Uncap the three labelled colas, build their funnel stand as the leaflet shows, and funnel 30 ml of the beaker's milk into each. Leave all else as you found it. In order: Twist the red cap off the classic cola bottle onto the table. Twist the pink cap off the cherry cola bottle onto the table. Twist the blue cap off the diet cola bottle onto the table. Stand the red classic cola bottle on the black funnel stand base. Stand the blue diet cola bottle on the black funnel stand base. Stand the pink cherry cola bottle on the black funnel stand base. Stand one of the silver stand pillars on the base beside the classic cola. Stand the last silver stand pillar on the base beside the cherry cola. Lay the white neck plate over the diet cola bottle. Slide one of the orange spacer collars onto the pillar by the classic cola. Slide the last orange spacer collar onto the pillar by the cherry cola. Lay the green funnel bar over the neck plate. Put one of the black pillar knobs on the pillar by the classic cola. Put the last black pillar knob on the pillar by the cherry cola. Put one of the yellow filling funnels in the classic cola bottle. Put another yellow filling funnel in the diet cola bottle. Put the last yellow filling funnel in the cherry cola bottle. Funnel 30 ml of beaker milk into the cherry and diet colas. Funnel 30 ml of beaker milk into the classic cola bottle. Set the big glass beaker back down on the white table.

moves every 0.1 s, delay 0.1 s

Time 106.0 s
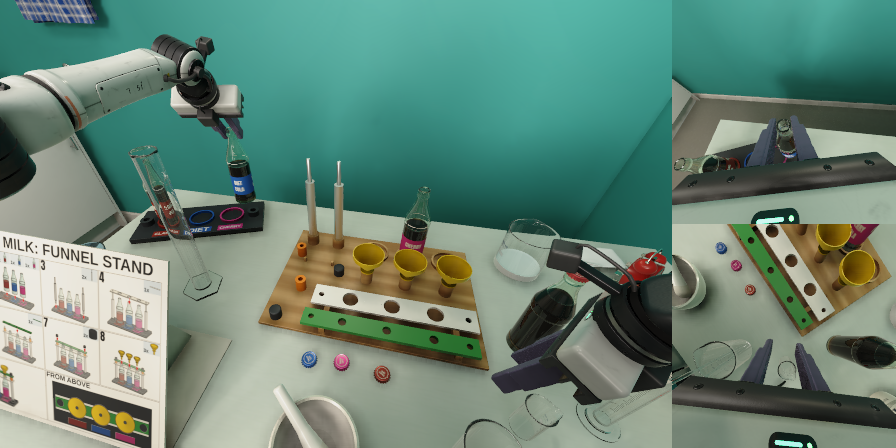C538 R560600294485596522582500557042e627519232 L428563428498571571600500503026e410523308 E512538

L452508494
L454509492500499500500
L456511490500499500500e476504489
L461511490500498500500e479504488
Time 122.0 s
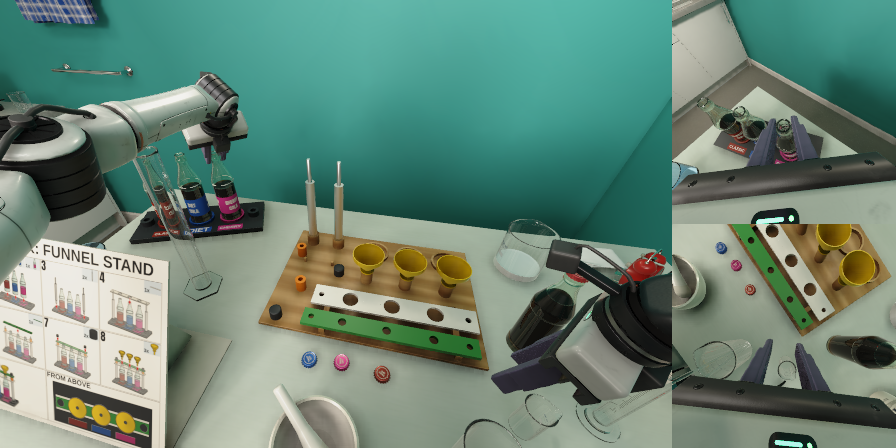C538 R560601294485596522582500557042e627519232 L418577425461571559583500555026e426529313 E512538

hold
hold
hold
hold
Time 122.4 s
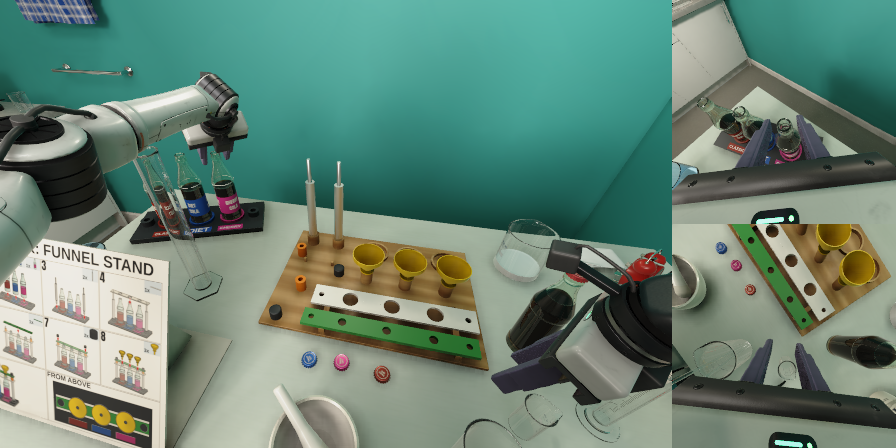C538 R560601294485596522582500557042e627519233 L419577426461571559583500555046e426529313 E512538

hold
hold
hold
hold
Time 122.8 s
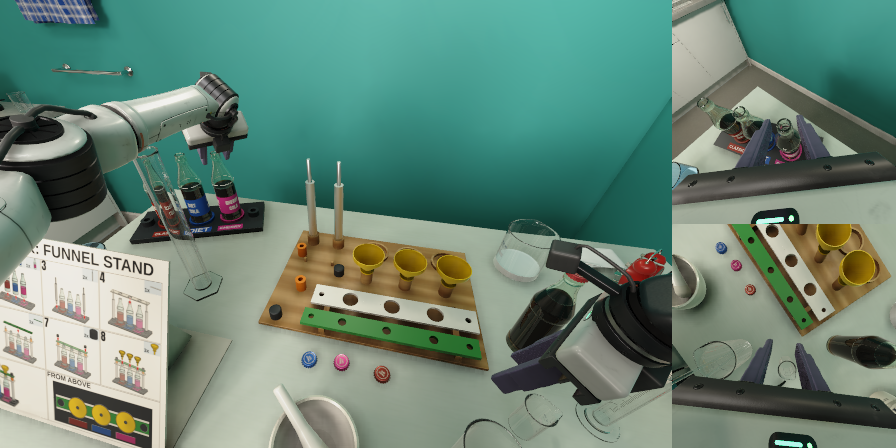C538 R560601294485596522582500557042e627519233 L419577426461570559583500555046e426529313 E512538

hold
L499501500
hold
hold
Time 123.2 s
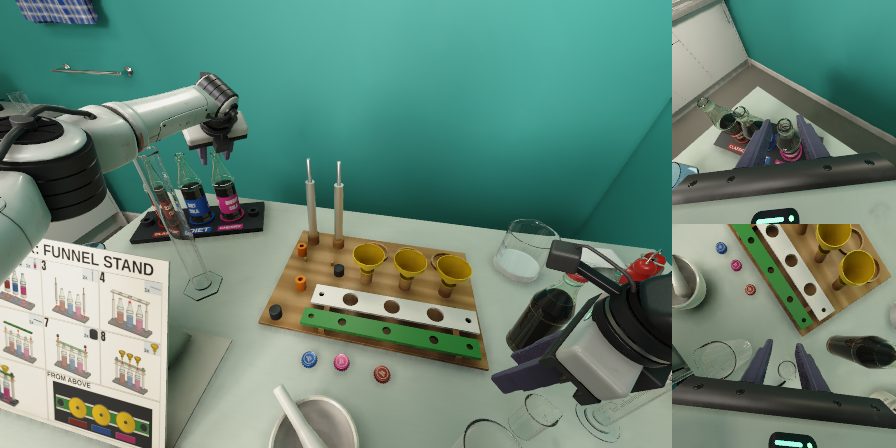C538 R560601294485596522582500557042e627519233 L418577426461571559583500555046e426529313 E512538

L501500499
L502498497
L504494495
L507488490
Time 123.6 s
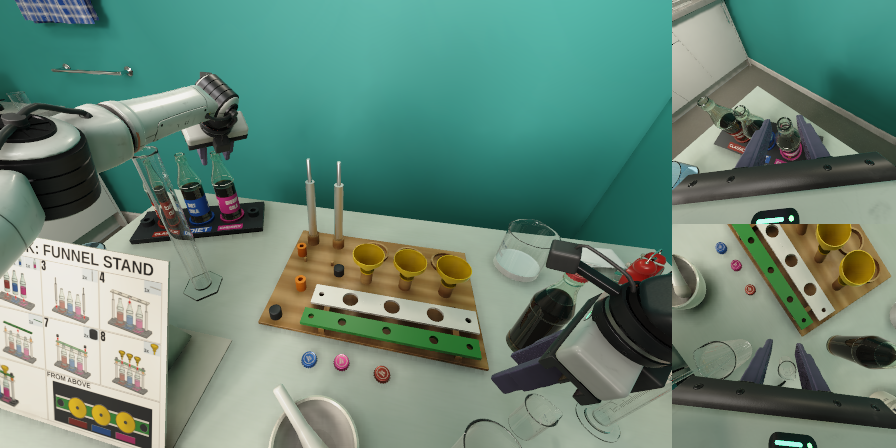C538 R560601294485596522582500557042e627519233 L419576424461571559583500555046e424527312 E512538

L511483485499499500506
L517483483
L524488482498501499500
L535497476493506496500
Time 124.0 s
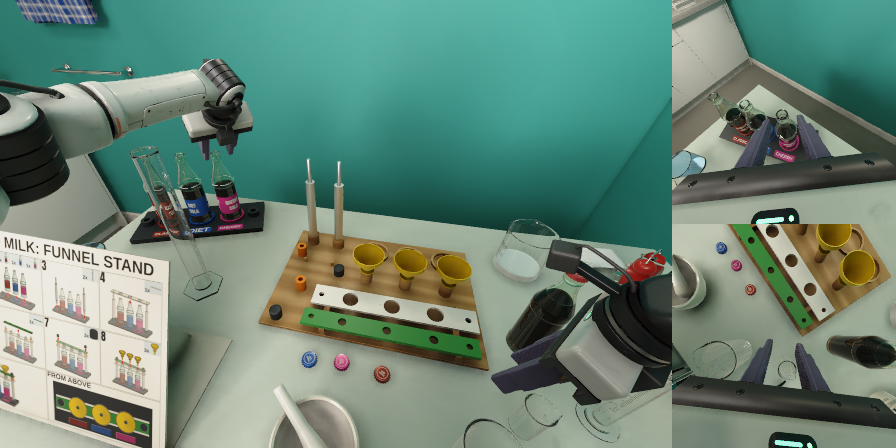C538 R560601294485596522582500557042e627519233 L427570417461571558583500555052e419521310 E512538

L545505468489511494500
L548508464490516494500
L548508463492520496500
L549506465495522498500
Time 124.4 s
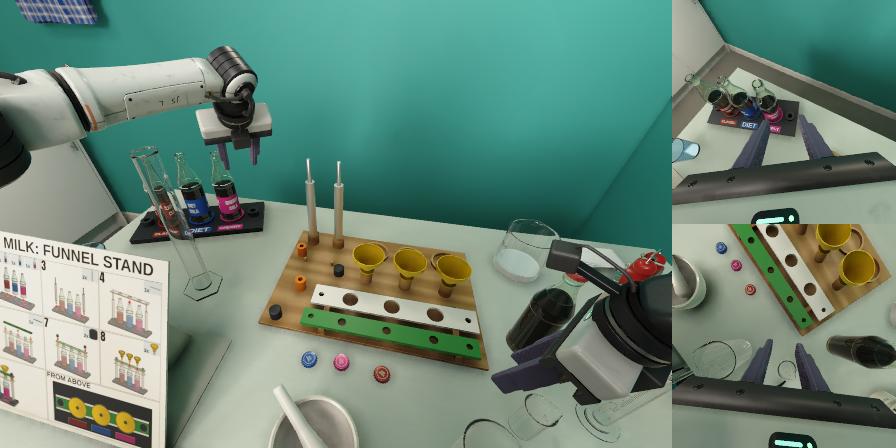C538 R560601294485596522582500557042e627519233 L447572402479581555594501535052e412518308 E512538

L552505468499523500500
L555504473504522500500
L556505478508520500500
L553509488510516500500
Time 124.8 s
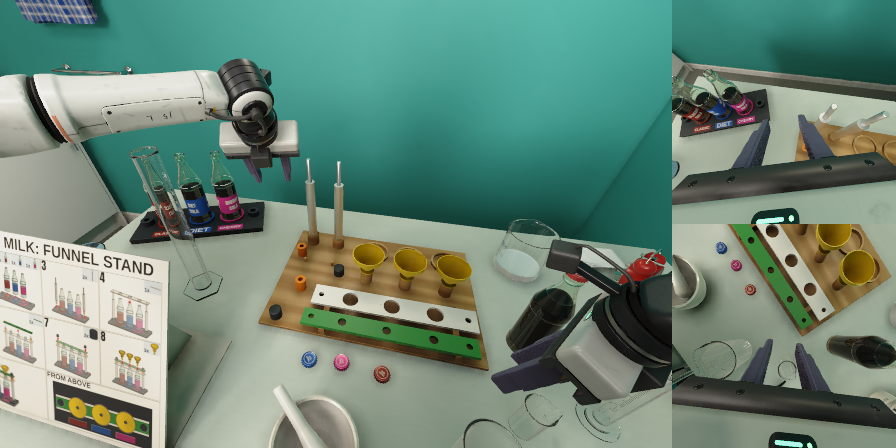C538 R560601294485596522582500557042e627519233 L470574389498578563600501503052e408519306 E512538

L547512497510513500500
L530512504506508499500
L512510507503503499500
L502506505
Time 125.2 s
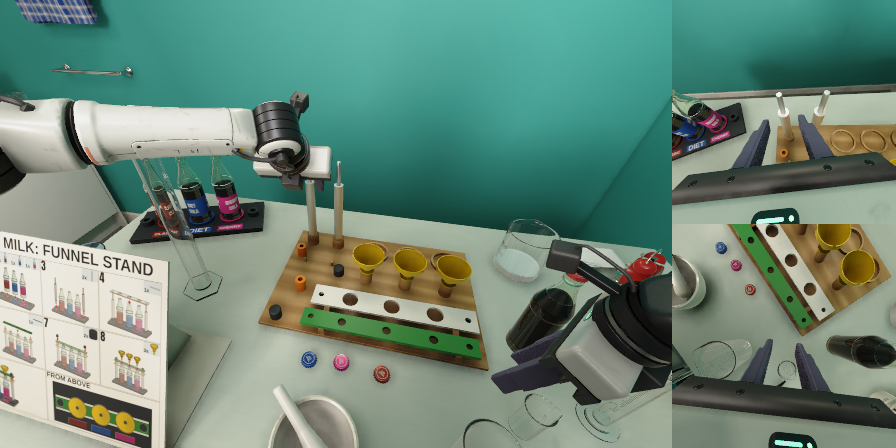C538 R560601294485596522582500557042e627519233 L484579390506571570600501490052e413522309 E512538

L500502501500501500500
hold
L500499500
hold
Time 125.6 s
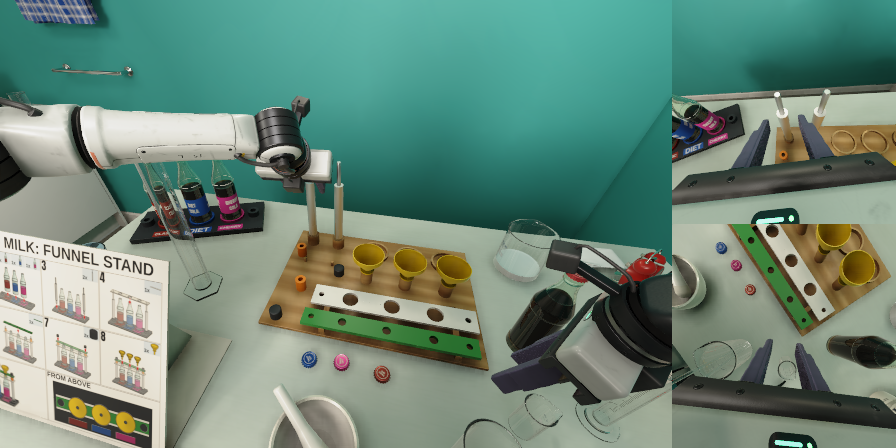C538 R560601294485596522582500557042e627519233 L484580390507571570599501489052e413522309 E512538

hold
hold
L500503503e502497500
L500506506e503500501
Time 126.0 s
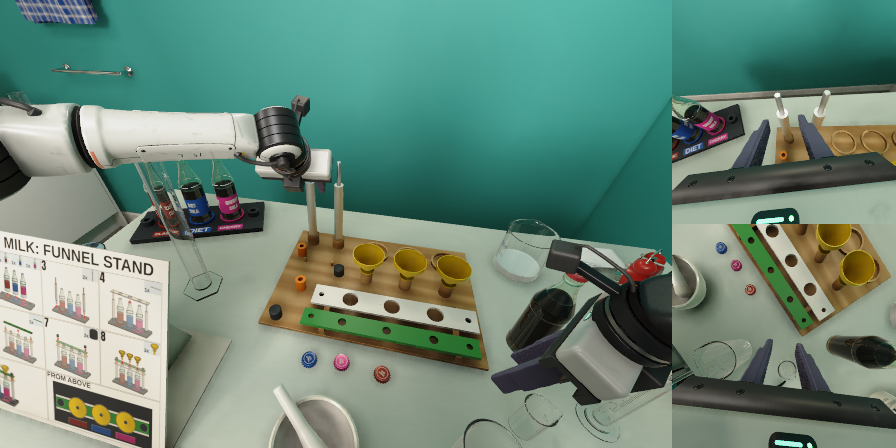C538 R560601294485596522582500557042e627519233 L484580391507571570599501489052e413522309 E512538

L501510511
L501514515500500499500
L501515515
L501513513
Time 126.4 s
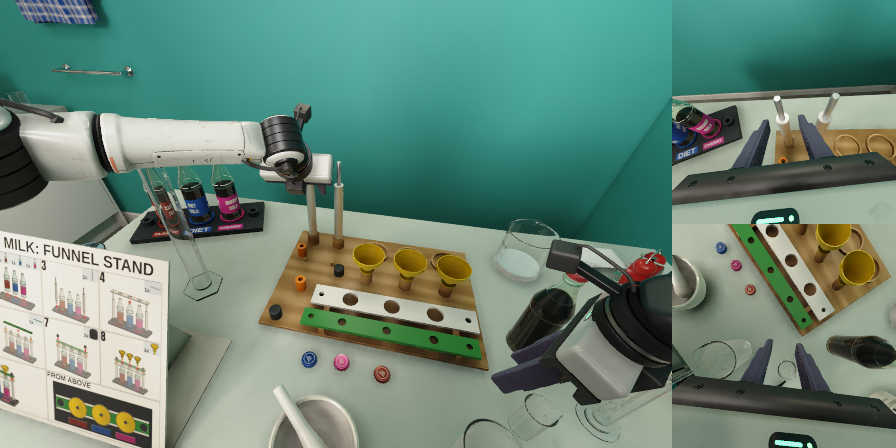C538 R560601294485596522582500557042e627519232 L484585396508571570599500489052e416525310 E512538

L501509509
L500504505
hold
hold
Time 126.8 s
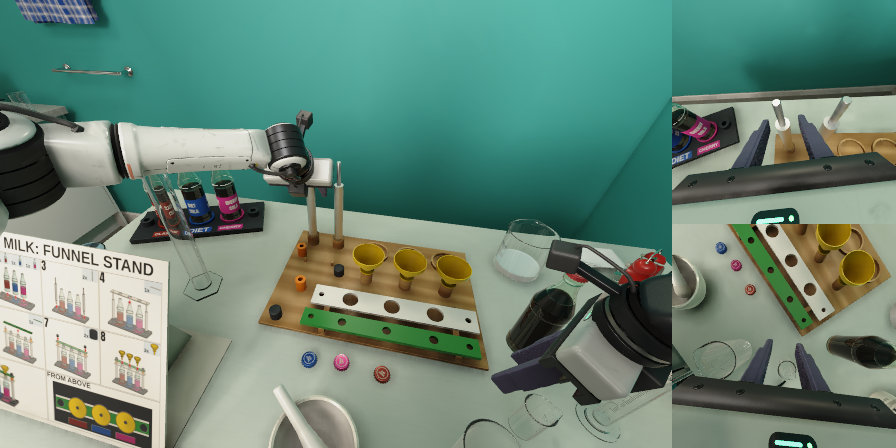C538 R560601294485596522582500557042e627519233 L485588399508571570599500489052e418526311 E512538

L500501500500500500460
hold
L500500500
hold
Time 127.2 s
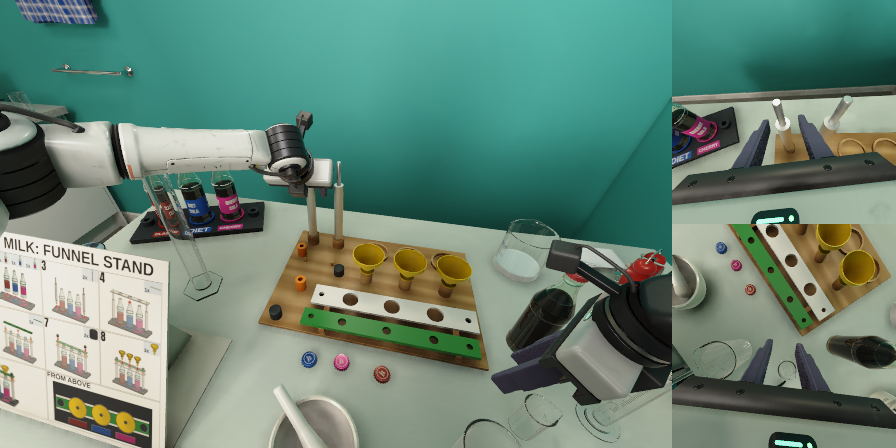C538 R560601294485596522582500557042e627519233 L485588399508571570599500489033e418527311 E512538

hold
hold
hold
hold
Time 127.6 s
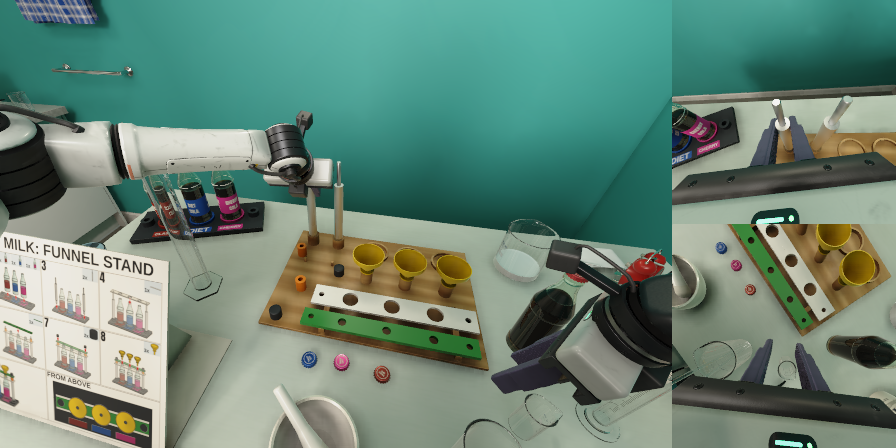C538 R560601294485596522582500557042e627519233 L485588399508571570599500489021e418527311 E512538

L500495500
L500490500
L500481500
L498473500
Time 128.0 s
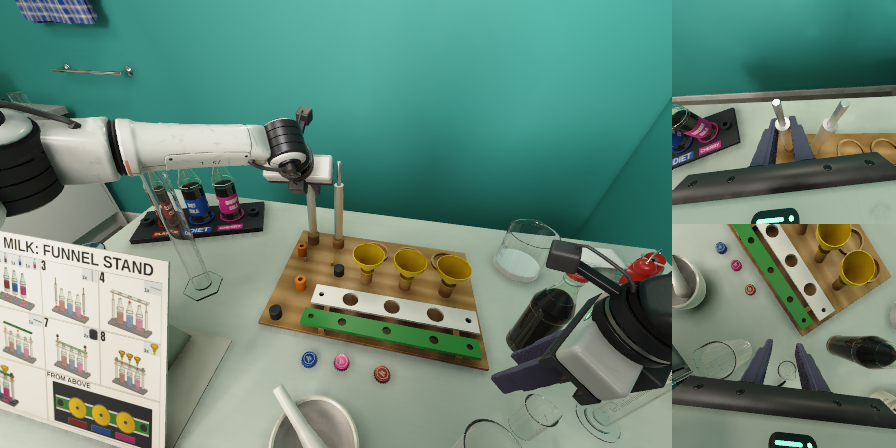C538 R560601294485596522582500557042e627519232 L484584399508571570599500489021e417525310 E512538

L490472501500498500500
L478474503500496500500
L464474504500495500500
L454472503501494500500
